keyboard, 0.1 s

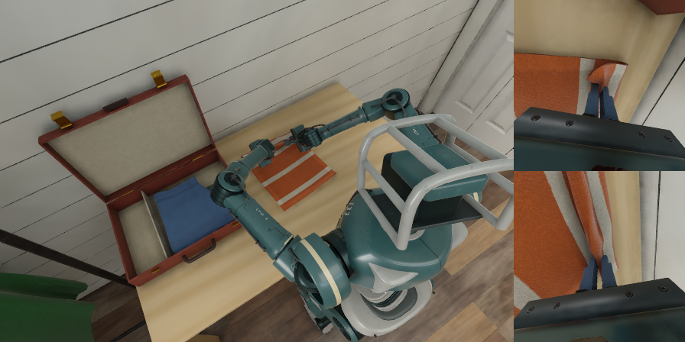R 78 974 795, -34 74 59, -36 -68 64, 9. L -91 976 702, -25 86 44, -42 -50 75, 5. Base. Camera 1006, -8 84 54, 100 9 0

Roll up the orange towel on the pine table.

R> r3 s1 k1 x2 L> d1 r3 s1 x1
